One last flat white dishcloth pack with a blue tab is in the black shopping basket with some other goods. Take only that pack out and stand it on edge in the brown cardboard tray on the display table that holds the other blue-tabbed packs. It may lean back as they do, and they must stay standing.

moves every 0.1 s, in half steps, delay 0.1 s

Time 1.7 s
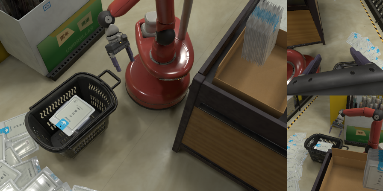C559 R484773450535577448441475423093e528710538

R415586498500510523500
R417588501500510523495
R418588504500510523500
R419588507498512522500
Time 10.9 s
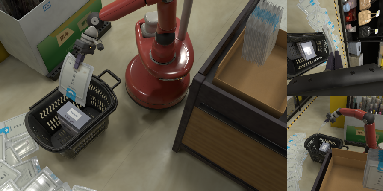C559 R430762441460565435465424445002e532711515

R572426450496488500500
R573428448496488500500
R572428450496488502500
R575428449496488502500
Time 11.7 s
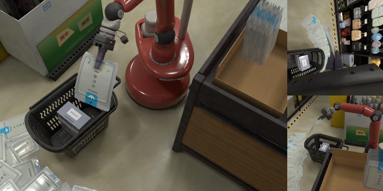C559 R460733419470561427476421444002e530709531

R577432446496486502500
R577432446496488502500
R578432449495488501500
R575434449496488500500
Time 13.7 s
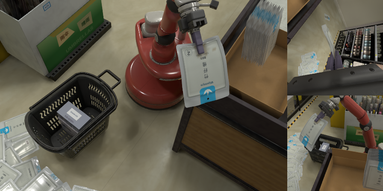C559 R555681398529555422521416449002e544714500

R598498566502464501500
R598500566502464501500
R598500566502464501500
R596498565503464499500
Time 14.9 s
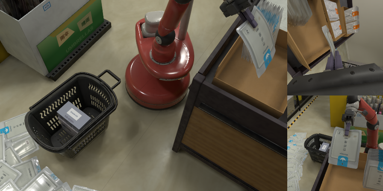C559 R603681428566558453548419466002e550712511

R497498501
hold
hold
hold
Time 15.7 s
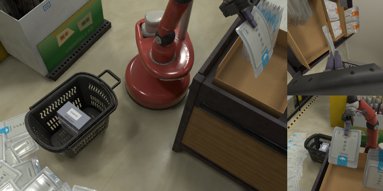C559 R603681428566559453548419466002e550712511

R496498502
hold
hold
hold
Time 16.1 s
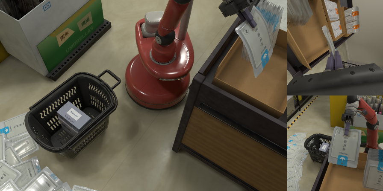C559 R602681428566559453548419466002e550712511

hold
hold
hold
hold
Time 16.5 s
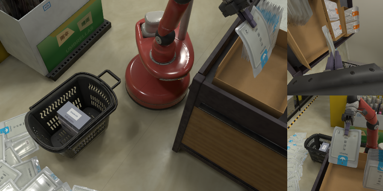C559 R602681428566559453548419466002e550712511

hold
hold
hold
hold
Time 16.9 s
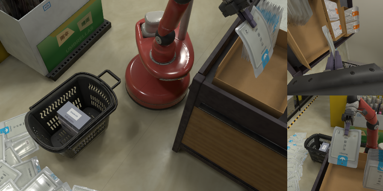C559 R602681428566559453548419466002e550712511

hold
hold
hold
hold
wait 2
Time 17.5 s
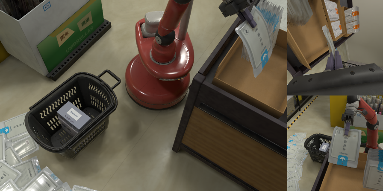C559 R602681428566559453548419466002e550712511

hold
hold
hold
hold
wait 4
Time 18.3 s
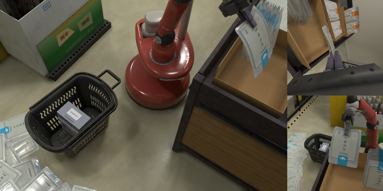C559 R602681428566559453548419466002e550712511

hold
hold
hold
hold
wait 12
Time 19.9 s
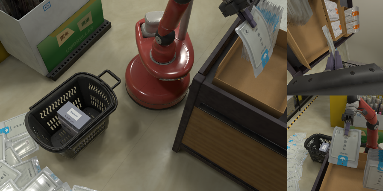C559 R602681428566559453548419466002e550712511

hold
hold
hold
hold
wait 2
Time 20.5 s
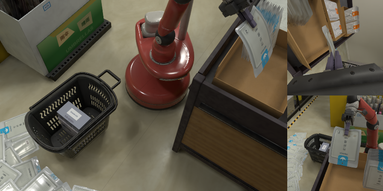C559 R602681428566559453548419466002e550712511

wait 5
R498500503
R497514505505500508500
R496530507510500515500
R497546510514500523500
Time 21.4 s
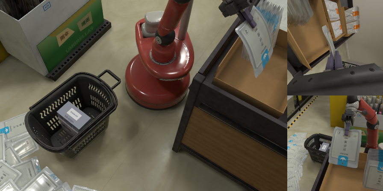C559 R602682429565560454549420465002e550712511

R496556514517498526500
R495562516520498529500
R493564515522498530500
R493566515521498531500
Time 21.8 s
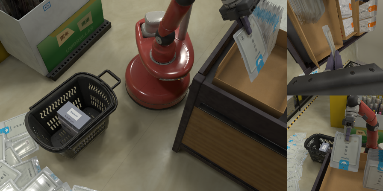C559 R602693431554576462562434457002e553713509

R492564514521498531500
R491562511521500531500
R490562508519500530500
R491558506518500527500
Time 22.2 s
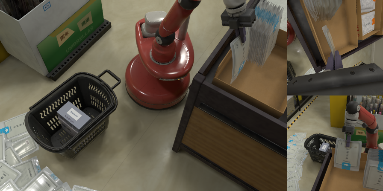C559 R601707433536590476575457449002e558715505

R491550506516500524500
R495540504512500519500
R499528502507500511500
R504516498
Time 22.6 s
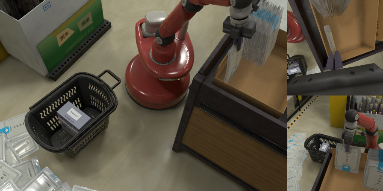C559 R600718434519597487580476445002e562717503

R506510494502500501500
R505506496
hold
hold
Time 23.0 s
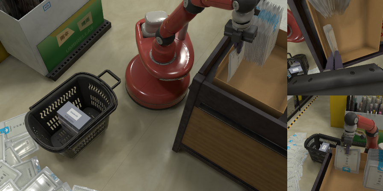C559 R601721433517598488581479445002e564717502

hold
R499498502500500500516
hold
hold
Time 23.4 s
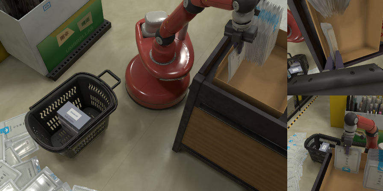C559 R601721433517598488581479445013e564717502

R496498502
R496494502497500498500
R496480502494500494500
R496468502491500488512
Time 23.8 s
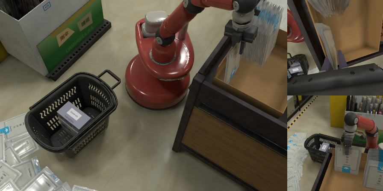C559 R601720433518598488581479445018e563717502

R493460503490500485500
R488458509490500482500
R479460515490500485500
R473458518490500485500
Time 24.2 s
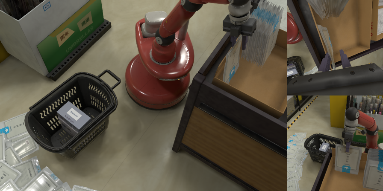C559 R600713433527595482578467447030e560716505

R473448518487500483500
R475436515486500477500
R480424514483500474500
R486422508482500473500
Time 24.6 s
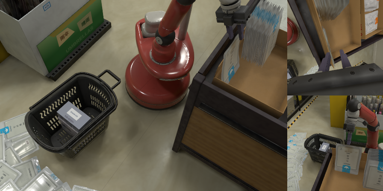C559 R596703437538588474573453450030e553713511

R491430506484500476500
R494450506488500481500
R496474502
R496490502
